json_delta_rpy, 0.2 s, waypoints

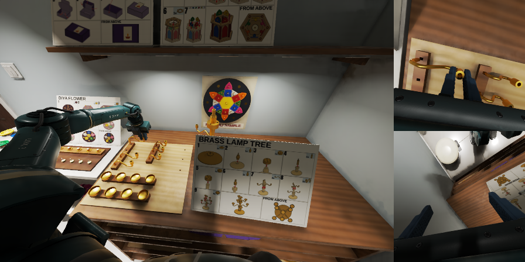R 349 -400 416, -1 0 -100, 0 100 0, 110. L 525 573 85, 20 12 -97, 34 -94 -5, 15. Base. Head 25 35. Camera 109 37 557, 74 35 -57, 42 -91 0

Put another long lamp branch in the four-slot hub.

{"right": {"position": {"x": 0.0, "y": 0.0, "z": 0.3}}, "left": {"position": {"x": 0.4, "y": -0.9, "z": 10.0}, "grip": 0.00}, "base": {"forward": 0.0, "left": -0.1, "turn_left": 0.0}, "head": {"pan": -0.1, "tilt": 0.0}}
